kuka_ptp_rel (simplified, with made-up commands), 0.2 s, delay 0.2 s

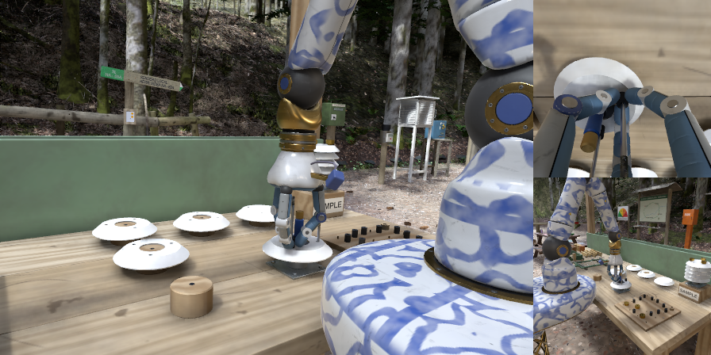R joints -9 18 -3 136 3 26 -56, 369 37 64, 0 1 -100, 50 87 1, 8, tips 0 -12 146, 10 7 146, -11 6 146. Torso joints 521. Camera -109 438 266, 80 -57 -16, -58 -82 4

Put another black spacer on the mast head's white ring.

GRIP(17.1)
SET_thumb({thumb_x 0.0, thumb_y -3.2, thumb_z 0.0})
SET_index({index_x 3.6, index_y 1.9, index_z 0.3})
SET_middle({middle_x -2.9, middle_y 1.3, middle_z 0.1})
